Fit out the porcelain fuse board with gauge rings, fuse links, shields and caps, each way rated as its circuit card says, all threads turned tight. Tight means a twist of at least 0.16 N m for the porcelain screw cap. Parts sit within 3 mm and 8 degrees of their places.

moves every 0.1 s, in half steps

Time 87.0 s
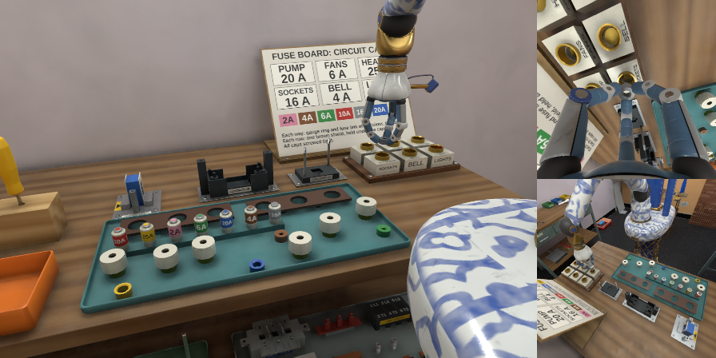C525 R568568448500600500442500418018t500483646i515508646m486508646e570459380

Ri485494492m513491492
hold
hold
hold
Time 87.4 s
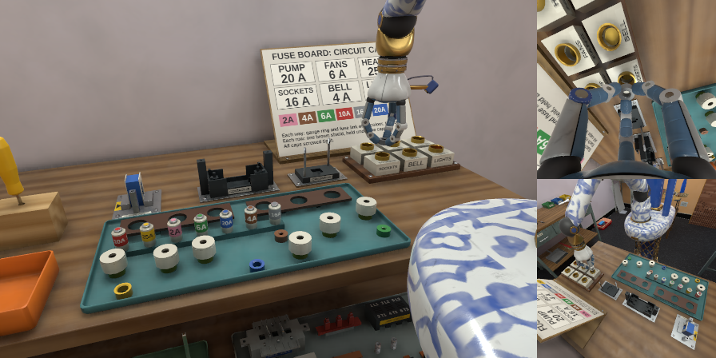C525 R568568448500600500442500418018t500483646i515509646m485508646e570459380

R498512500
R498524498
R500528498i487492493m515492492
R500522500
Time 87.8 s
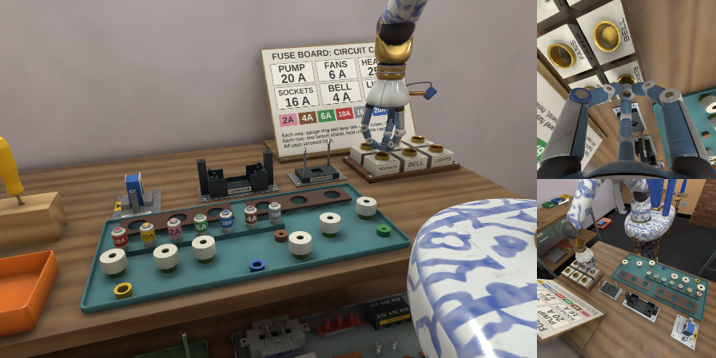C525 R567572448500600500442500418018t500483646i514509646m485508646e570461381

R500516500
R500512500
R500506500
R500502500
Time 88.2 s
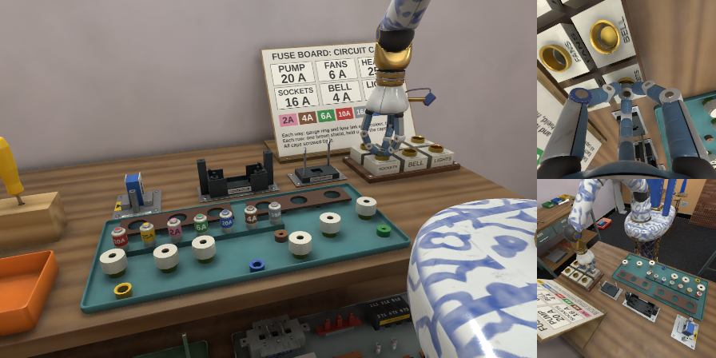C525 R567575447500600500442500418018t500483646i515508646m485508646e570462382

hold
hold
Rt500506498i493496497m507495497
Rt500501500i499500500m501500500
Rt500499500i501501500m499501500
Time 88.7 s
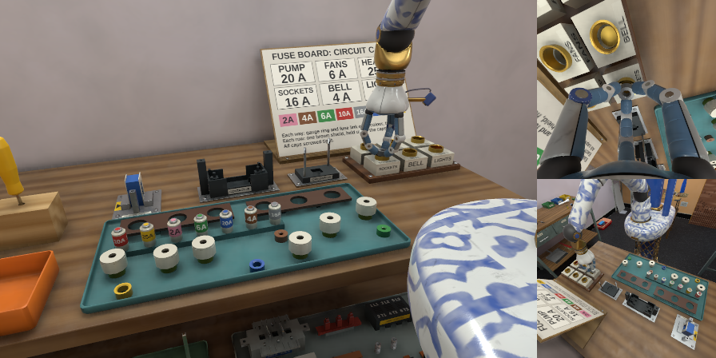C525 R567575447500600500442500418019t500482647i515508646m485508646e570462382

Rt500499500i501501500m498501500
Rt500498499i501501499
Rt500497499i502501499m498501499
Rt500495500i504502500m495503500
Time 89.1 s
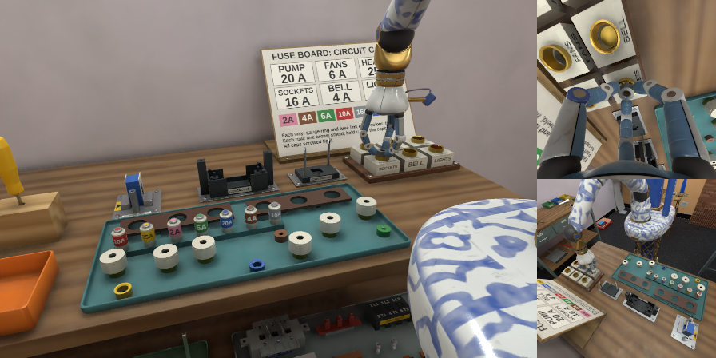C525 R567575447500600500442500418024t500480646i517510646m483509646e570462382

hold
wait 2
Ri501501500
hold
hold
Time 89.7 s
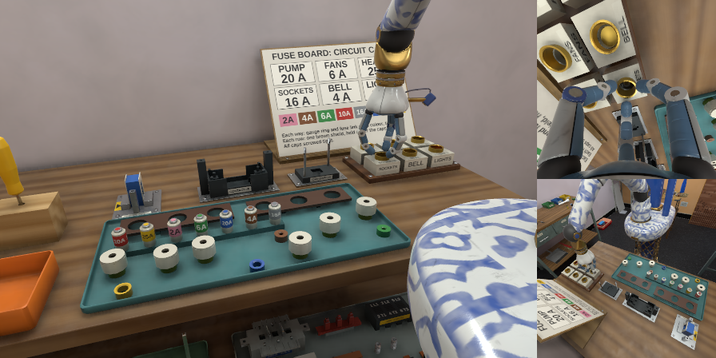C525 R567575448500600500442500418033t500476647i521512646m479512647e570462382

R500478498
R498456492500496500500t500501500m501500500
R493442469500492500500i499499500
R484442440500488500500
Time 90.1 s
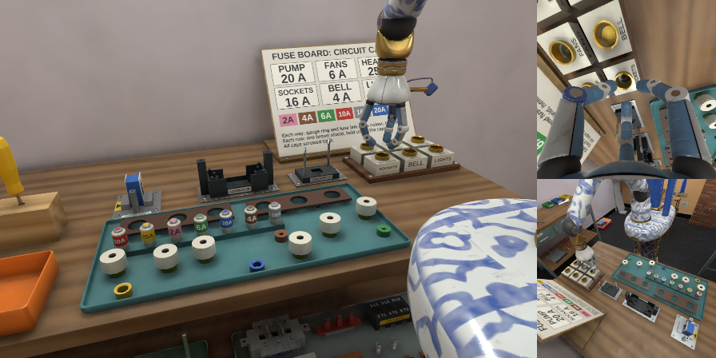C525 R567568445500600500445500417032t500476647i521512646m479512647e570457378

R479454417500488500500
R476470405498488500500e491440432
R475484399498490500500
R473492397498492498500
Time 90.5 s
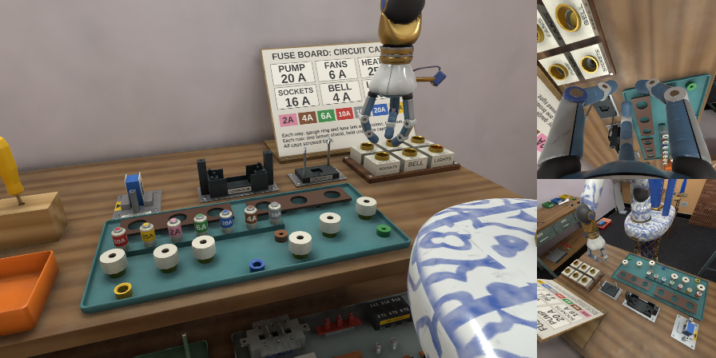C525 R562561429500600501451501413031t500477647i520511646m479512647e569444364

R473496397498492498500
R473500397498492498500
R475504397498492500500
R475510397498492500500
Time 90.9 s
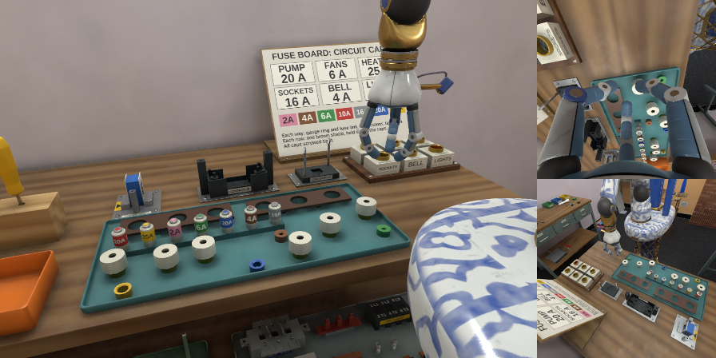C525 R556560405500600501456501410031t500477647i520511646m479512647e569436351

R476524401498490500500
R475536409498488498500
R482550430498488498500
R488556456498490500500
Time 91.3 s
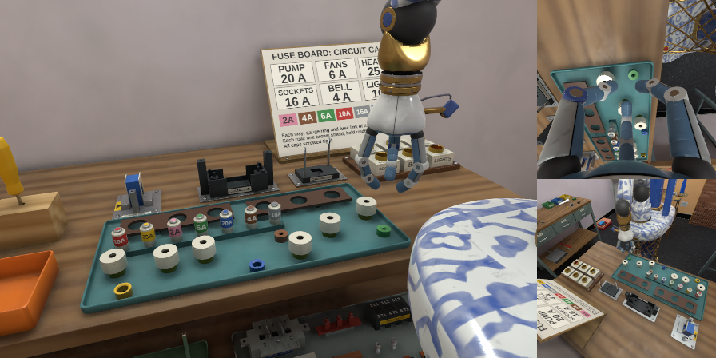C525 R551567387501600501464501407031t500477647i520511646m479512647e567434347

R495548479498492502500
R498532492
R500518498
R500508500500500500500
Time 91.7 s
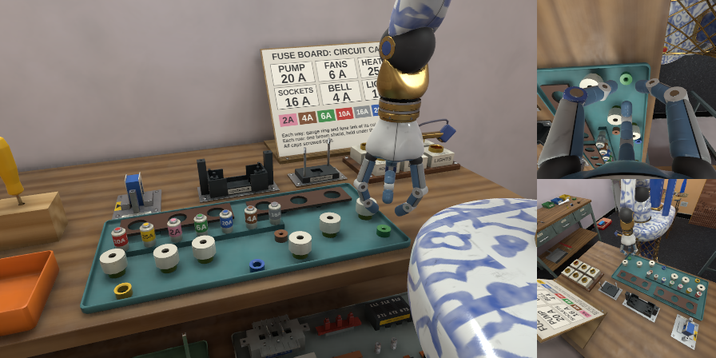C525 R550575384500600500467500406031t500477647i520511646m479512647e564438352

hold
R500500500
hold
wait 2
R500520500
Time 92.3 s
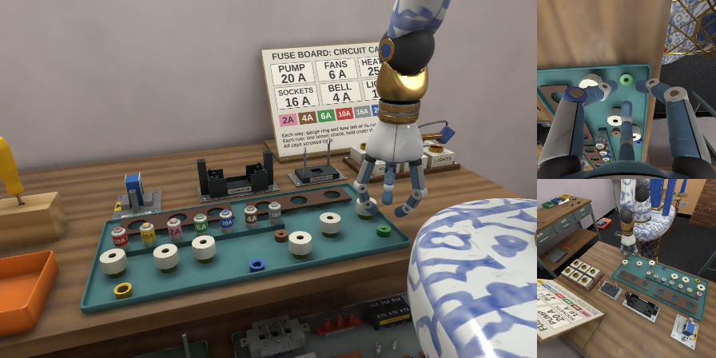C525 R550575384500600500467500406031t500477647i520511646m479512647e564438352

R498540502
R498546502
R500540500t500503500i498499500m503498500
R500530498t500505500i496498500m504497500
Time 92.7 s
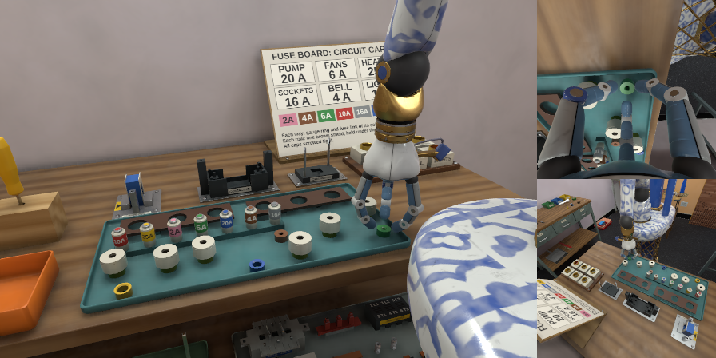C525 R550584384500600500467500406030t500477647i520511646m480512647e561443360

R500520500t500505500m504497500
R500510500t500505500i496498500m505497500
Rt500505500i496498500m505497500
Rt500501500i499500500m501499500
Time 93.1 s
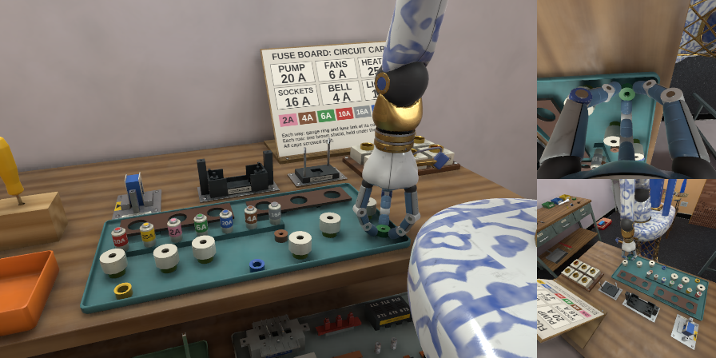C525 R550587384500600500467500406021t500482647i517510647m484509647e560445362

Rt500505497i494497497m506496496
Rt500509495i488493494m512493493
R500496500t500512494i485491492m516491491
R500486500m515492492
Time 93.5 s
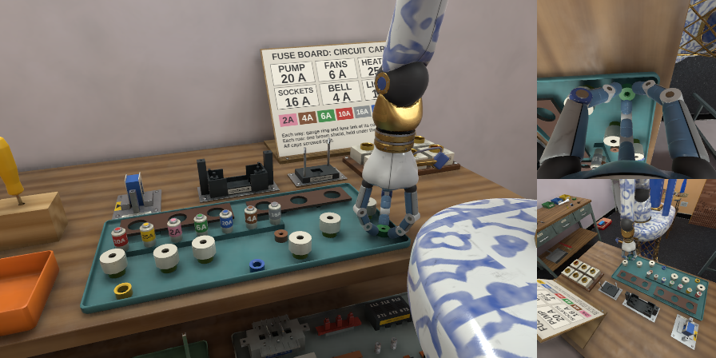C525 R550586384500600500467500406018t500484646i516509646m485509646e560445362

R502466500500502500500i486492492m514492492e506478470
R502446502500504500500
R503420505500506500500
R508404517500510500500
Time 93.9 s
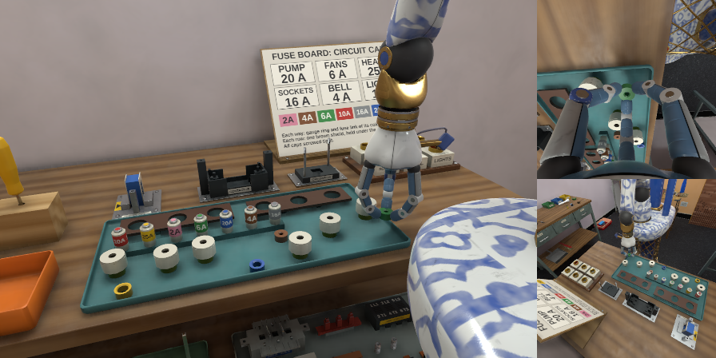C525 R550576385500600500464500407018t500484646i516508646m486509646e563438352

R516410544500514498500
R524428570498514498500
R531456591498514498500
R535480603500512500500
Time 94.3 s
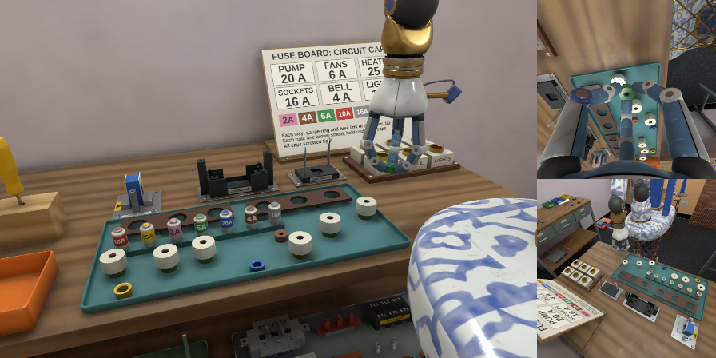C525 R555560397500600500455500410018t500484646i516508646m486509646e569434347

R536494607500512500500
R539498608500512500500e497534560
R539500608502512500500
R536500607502510500500
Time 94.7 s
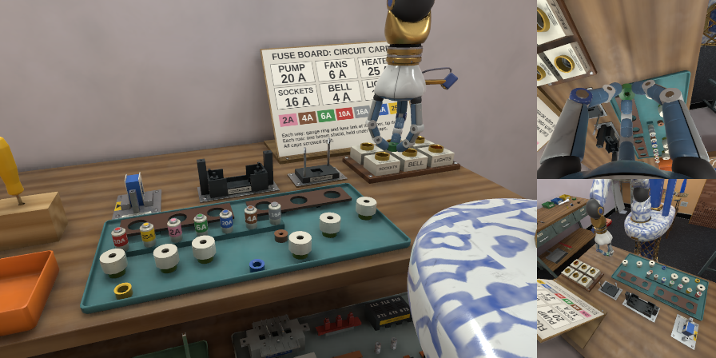C525 R563560420500600499448499414018t500484646i516508646m486509646e569441360

R538500606502510500500
R538500606502510500500
R538502606502508500500i485493492m513491493
R536504605502508500500
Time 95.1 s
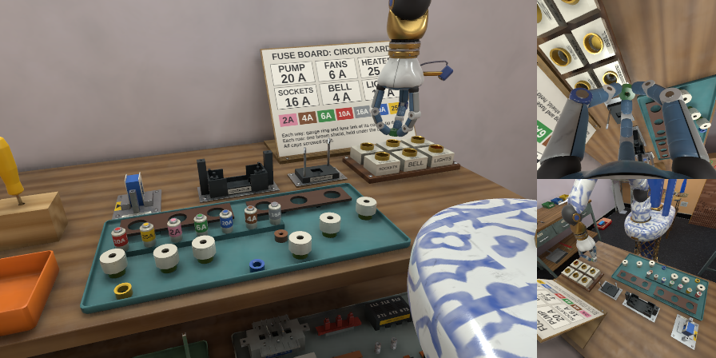C525 R571560441500600499443499418018t500484646i516508646m486509646e572452374

R538506606502510502500
R538510604502510502500
R536518596502512500500
R529526582504514499500
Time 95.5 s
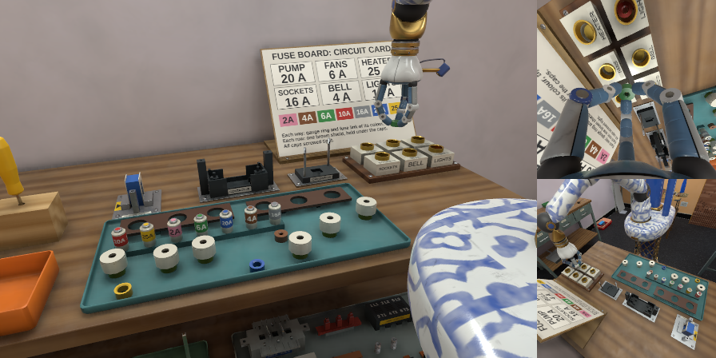C525 R579562463500600498437499422018t500484646i515509646m485508646e576469387

R518528551504512499500
R507528523502508502500
R502520508
R500512502502502500500
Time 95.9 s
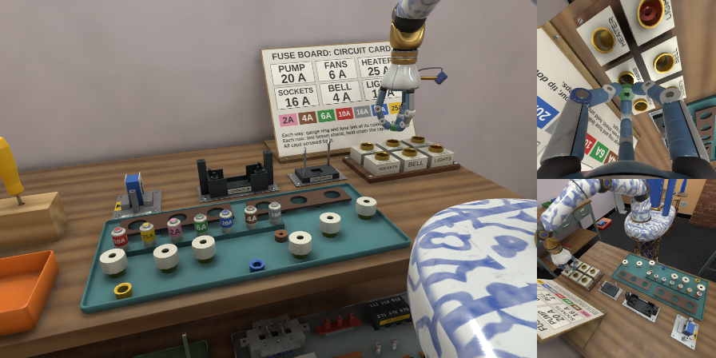C525 R581568470500600499433499426018t500484646i515509646m485508646e578478392

hold
hold
hold
hold
hold
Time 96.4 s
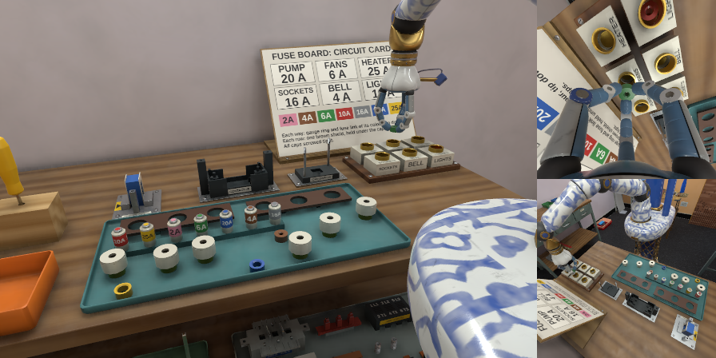C525 R581568470500600500432500426018t500484646i515509646m485508646e578478392

R500512500
R500526500
R500530500
R500524500
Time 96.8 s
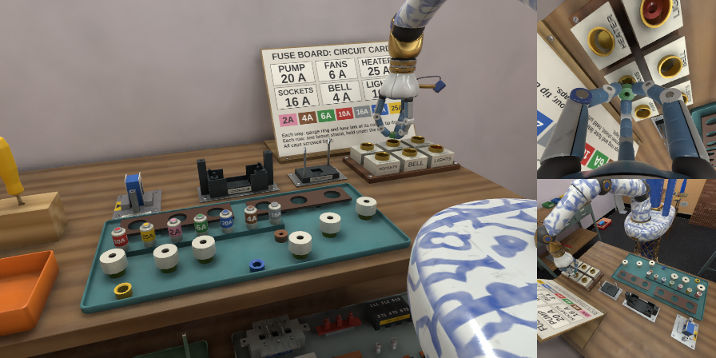C525 R581573470500600500432500426018t500484646i515509646m485508646e578480393

R500518500
R500512500e492506502
R500506500i487492493
hold
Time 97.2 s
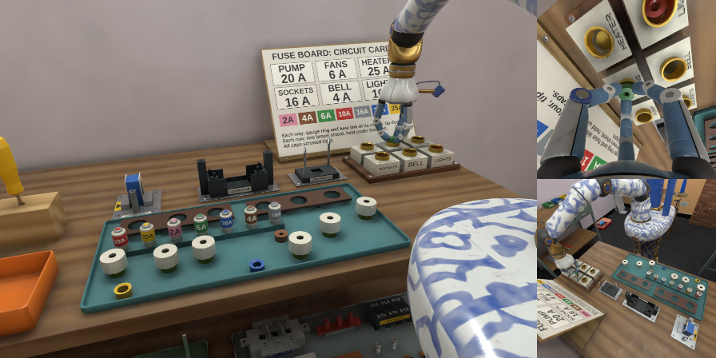C525 R581575470500600500432500426018t500484646i515509646m485508646e577482394

hold
R500500498t500508496i490494494m511494494
Rt500503499i496498499m504498499
Rt500499500i500501500m499500500
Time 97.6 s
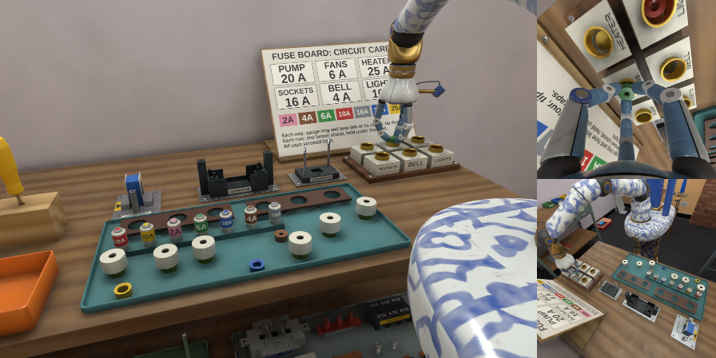C525 R581575470500600500432500426019t500483646i516509646m485508646e577481394

Rt500499500i501501500m499501500
Rt500498500i501501500m498501500
Rt500498500i502501500m498501500
Rt500495500i504503500m495503500
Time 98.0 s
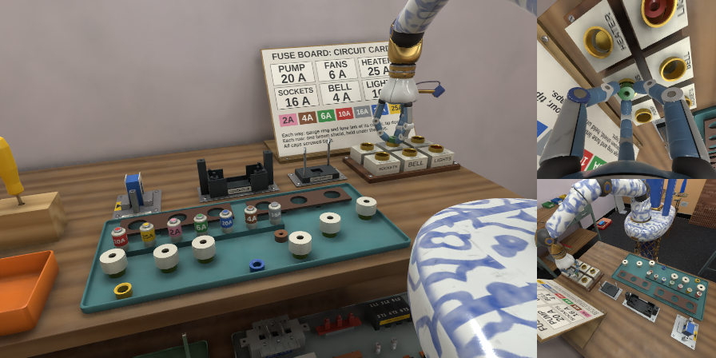C525 R581575470500600500432500426023t500480647i518510646m483509646e577481394

Rm494504500
Rt500496500m496503500
Rm498501500
hold
hold
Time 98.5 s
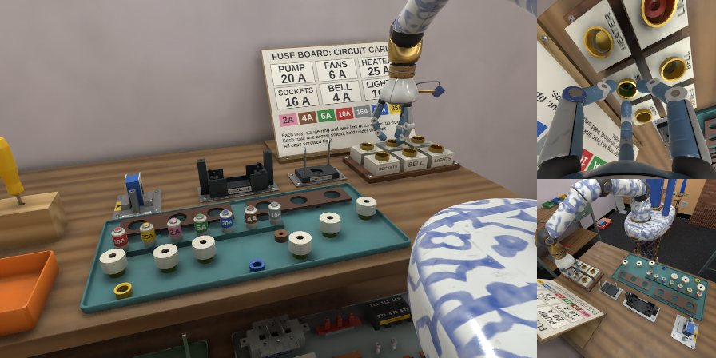C525 R581575470500600500432500426033t500476647i521512646m478512646e577481394

R500476498500506500500
R494452493500512500500t500501500
R475440471500522500500t500504499i496497499m504498499
R455446445500530500500t500501500i499499500m501500500
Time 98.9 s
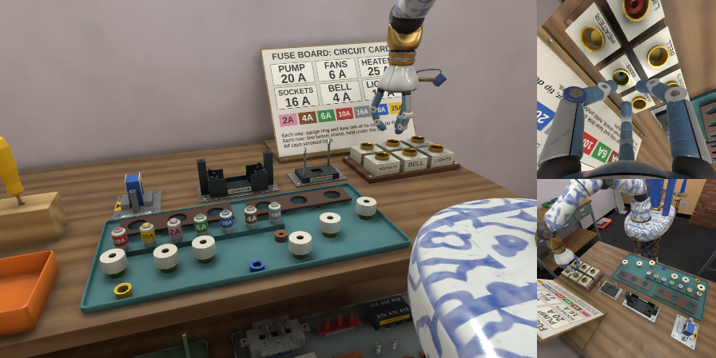C525 R578566466500600501424500435030t500478646i520511646m480511646e575475391

R438458424498530500500
R429472413498526500500
R426484410498522500500
R426490408498520498500e451444439
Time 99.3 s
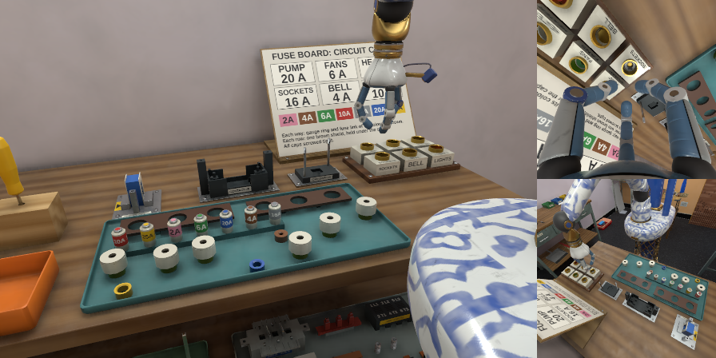C525 R563561449500600501414500450030t500477647i520511646m480512646e567458378

R426494408498518498500e454454441
R424498408498518500500e458460442
R426500410498520500500
R426500410498522500500
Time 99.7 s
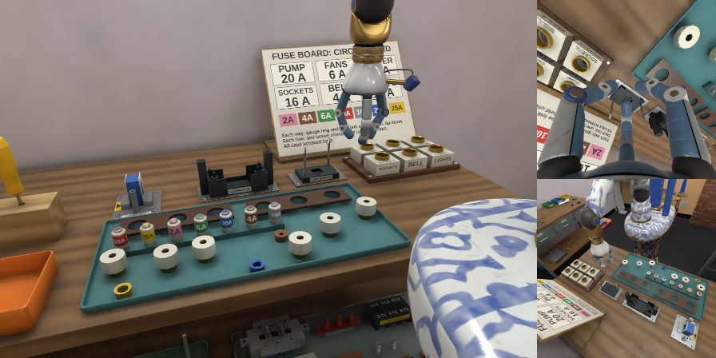C525 R548560430500600501407500463030t500477647i520511646m480512646e558449366

R426500408498524498500
R428500410498524498500
R428500410498522500500
R426500410498522500500
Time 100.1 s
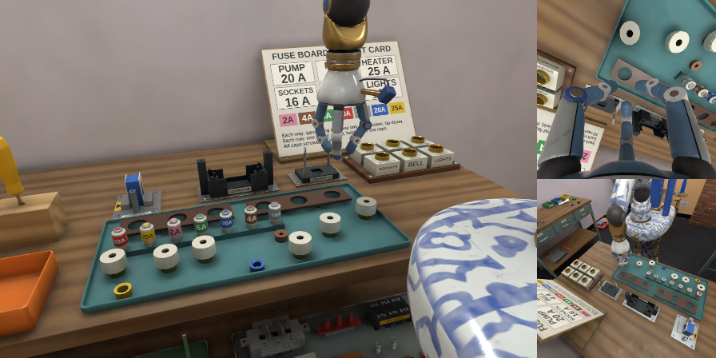C525 R532560411500600501402500479030t500477647i520511646m480512646e552443354

R428500410496522501500
R429500411498522500500e470490447
R429502411498522500500
R426502408498520498500
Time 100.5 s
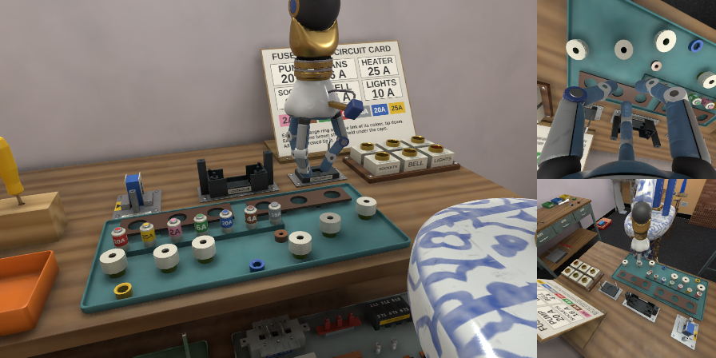C525 R517560393500600501400500495030t500477647i520511646m480512646e546440342

R429506411498518498500
R429510411498518500500
R431520413500522500500
R432528415500526500500
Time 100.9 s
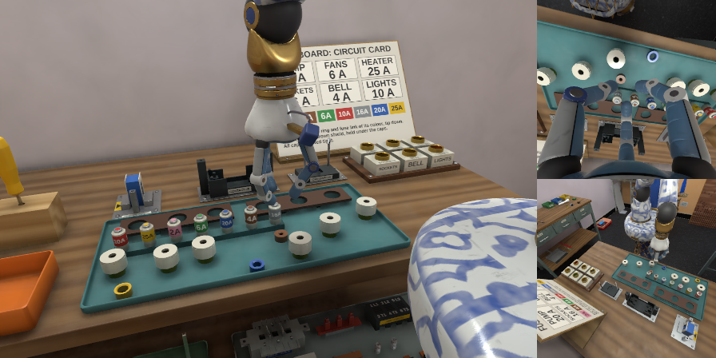C525 R501563374501600501401501510030t500477647i520511646m480512646e540441333

R443542431498530500500
R458552448498530500500e452530478
R475550471498524502500e460528486
R489538486500514502500e475520499
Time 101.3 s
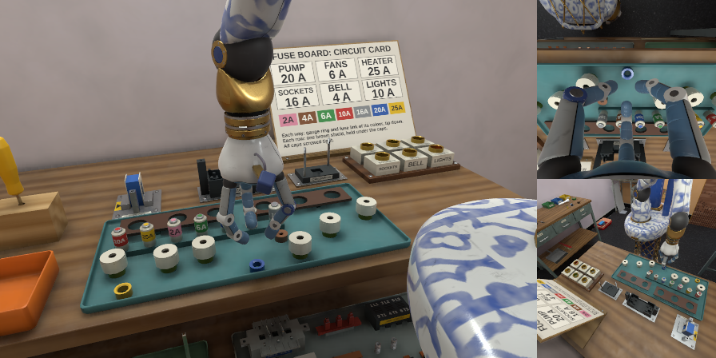C525 R493573365500600500404500529030t500477647i520511646m480512646e530446328

R499522496e489512507
R502512502
hold
hold
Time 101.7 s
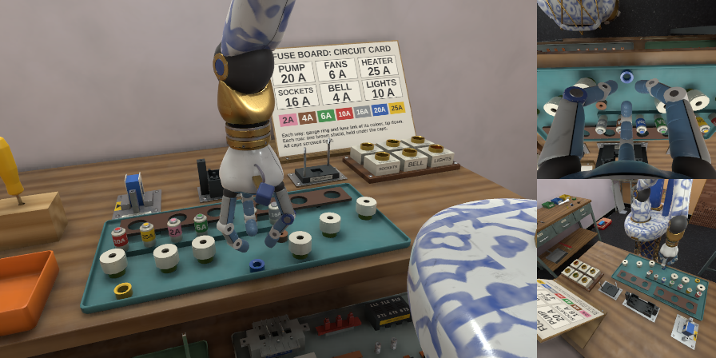C525 R494576365500600500405500530030t500477647i520511646m480512646e529448329

hold
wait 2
R498518500
R498536500500502500500
R498544500
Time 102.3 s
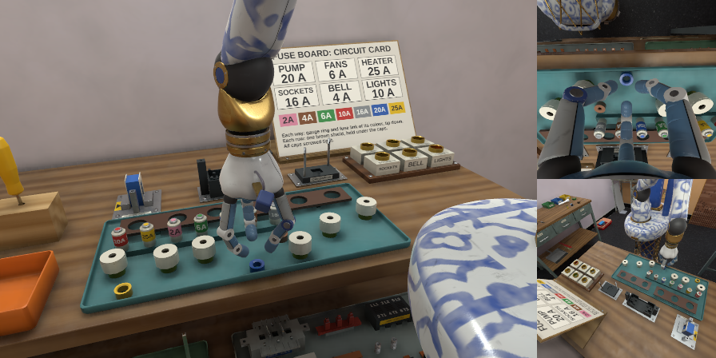C525 R493580365500600500405500530030t500477647i520511646m480512646e527450330

R498538500t500503500i498499500m502499500
R500528500t500505500i496498500m503498500
R500520500t500505500
Rt500505500i496498500m504498500
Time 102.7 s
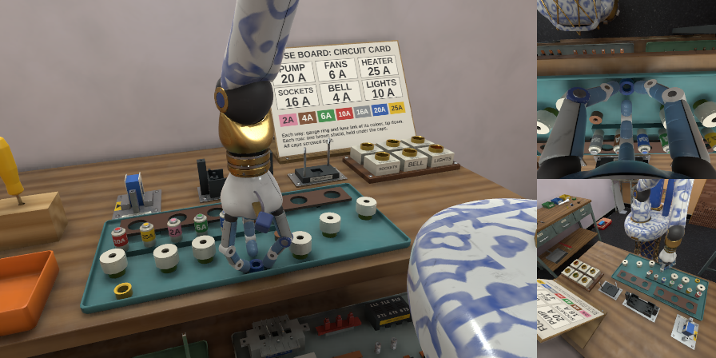C525 R493586365500600500405500530026t500480647i518510646m481511646e524454332

R500504500t500499500i501500500m504498500
hold
Rt500500499m504498500
hold
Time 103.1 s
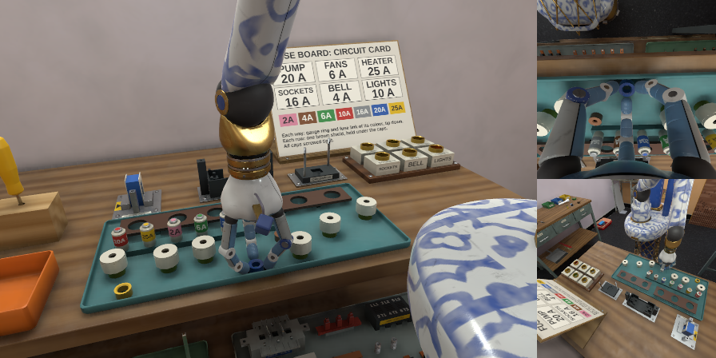C525 R493586365500600500405500530024t500479647i519511647m486509646e523454333

Rm504498500
Rm504498500
Rm504498500
Rm504497500
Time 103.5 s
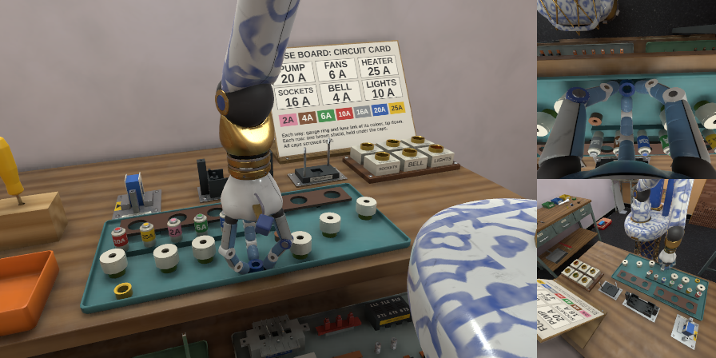C525 R493586365500600500405500530021t500479647i519511647m489507647e523454333

Rm504497500
Rt500505498i494497497m504497497
Rt500509497i489494495m509495494
R500494500i488493495
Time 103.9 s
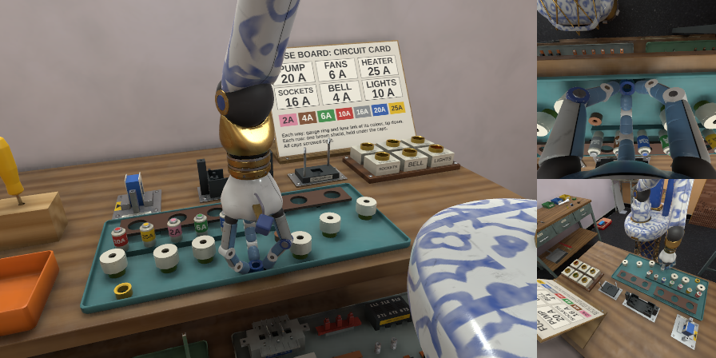C525 R493586365500600500405500530017t500481646i518511646m492504646e523454333

R500486500t500508497
R502466502
R506444507i490492495
R517422521
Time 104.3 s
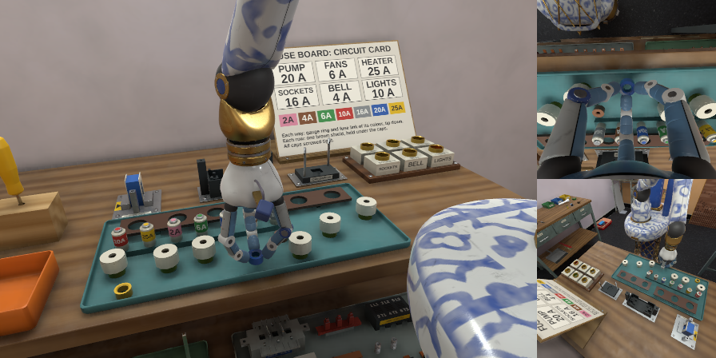C525 R493582365500600500405500531016t500481646i517511646m492504645e527450331

R527412539t500509496i489491494m509496495
R543422562t500510495i488490493m510496494e546464506
R553440578t500512494i486489492m512495493
R557460590t500511495
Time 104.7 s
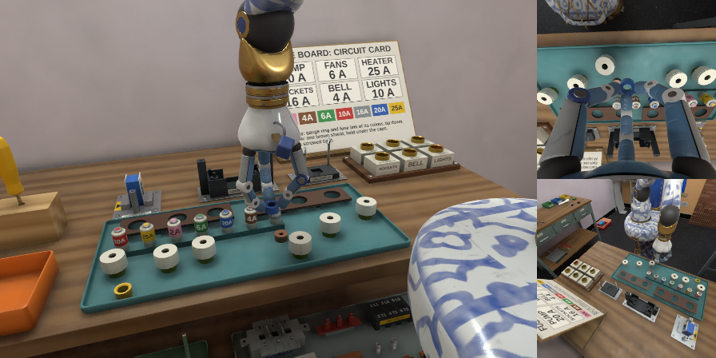C525 R501564377499600500405499531015t500482646i517511646m493504645e537442332

R560472595
R563484597
R562492595
R562498595
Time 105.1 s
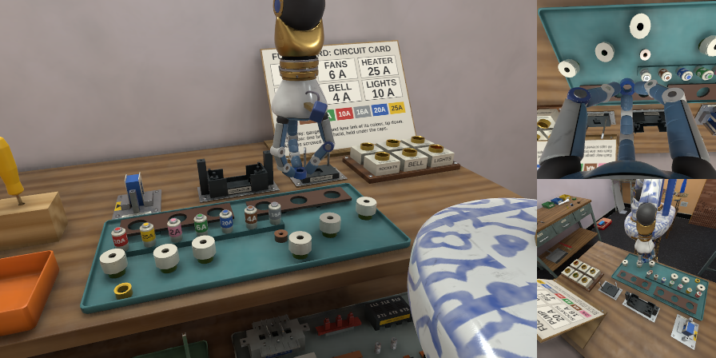C525 R515560396500600500405500530015t500482646i517511646m493504645e542442342

R562498595
R563498597
R565500596i486488492m510496494
R564500594e513528557
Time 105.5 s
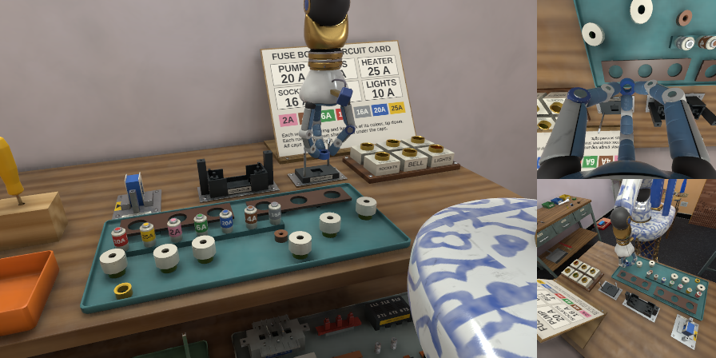C525 R528560416500600499405501530015t500482646i517511646m493504645e545447354

R563500597502500502500e515532556
R562500595e518534560
R562500595
R565500596
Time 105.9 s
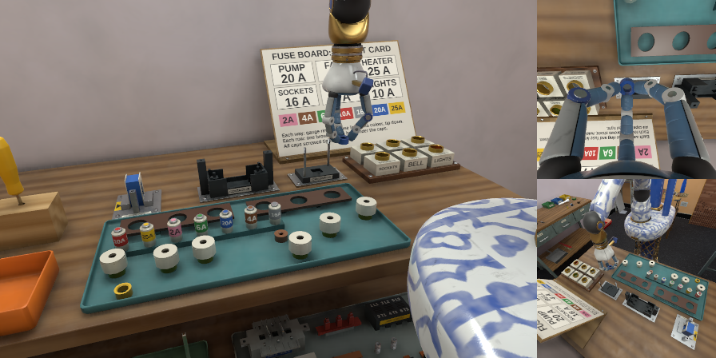C525 R542560436500600499405500530015t500482646i518511646m493504645e549454367

R565502596
R564506594
R564510594
R559516587
